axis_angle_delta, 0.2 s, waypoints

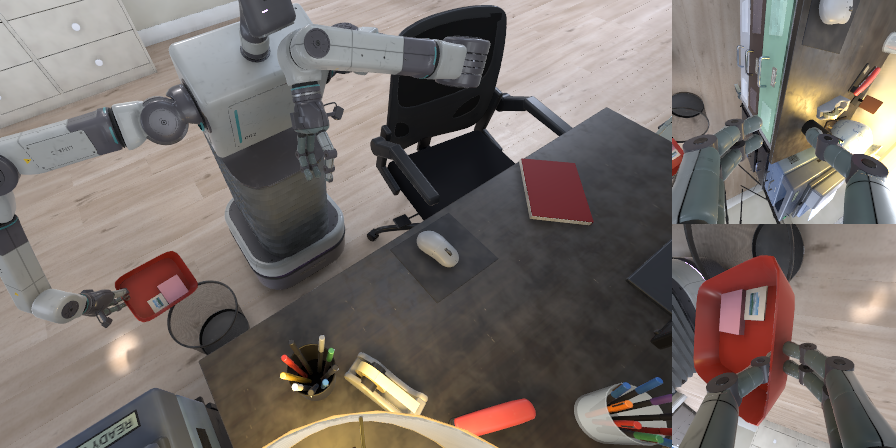R 174 -645 476, -33 27 -90, 6 -95 -31, 0, tips 0 -10 145, 12 6 146, -12 5 146. L 472 -30 954, 55 -22 -81, 83 13 54, 47, tips 0 33 146, 12 -32 147, -12 -31 147. Camera 918 -262 1489, -49 29 -83, 55 83 -4

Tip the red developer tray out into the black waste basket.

right position: 0.0 0.0 0.1; rotation: 0.99 0.08 -0.12 0.3; thumb: 0.0 2.2 -1.2; index: 0.0 -1.7 -0.9; middle: 0.0 -1.3 -0.6
left position: 0.0 0.0 0.0; rotation: 0.04 -0.41 -0.91 0.4; gripper: 4.8; thumb: 0.0 0.1 0.0; index: 0.0 -0.1 0.0; middle: 0.0 0.0 0.0
